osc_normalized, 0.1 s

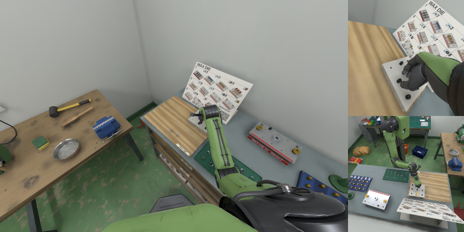R 559 -256 74, 0 0 -100, 94 -34 0, 19, tips 15 30 125, 24 64 125, 6 64 125, -10 40 66. Base. Camera 126 -12 675, 63 -10 -77, -15 -99 0

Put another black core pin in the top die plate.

[0.002, 0.005, -0.002, -0.010, 0.002, 0.006, 0.60, 0.000, 0.000, 0.000, 0.000, 0.000, 0.000, 0.000, 0.000, 0.000, 0.000, 0.000, 0.000, 0.000, 0.000, 0.000]
